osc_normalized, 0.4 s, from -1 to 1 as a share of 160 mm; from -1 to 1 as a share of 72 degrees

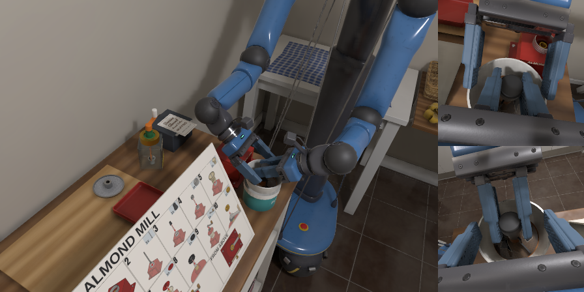R 546 158 976, -29 78 -56, 94 34 0, 94. L 546 157 975, 28 -76 -59, -94 -34 -1, 30. Base. Camera 1104 548 1628, -53 -54 -66, -75 66 6

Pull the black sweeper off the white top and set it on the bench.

[0.001, 0.000, -0.020, 0.000, 0.000, 0.000, -1.00, 0.003, -0.001, 0.045, 0.000, 0.000, 0.000, 1.00, 0.000, 0.000, 0.000]
